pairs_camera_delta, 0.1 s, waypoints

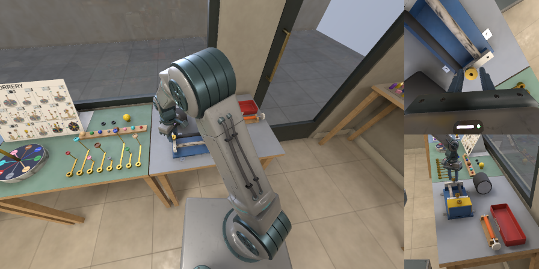R -146 13 758, 0 62 78, -42 71 -56, 34. Base. Camera 695, 0 -62 -78

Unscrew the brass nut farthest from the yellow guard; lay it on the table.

position x=+1 y=+0 z=+0 rotation rx=+0.1 ry=-25.7 rz=-32.5 grip=-34 | base forward=+1 left=+0 turn_left=+0.0
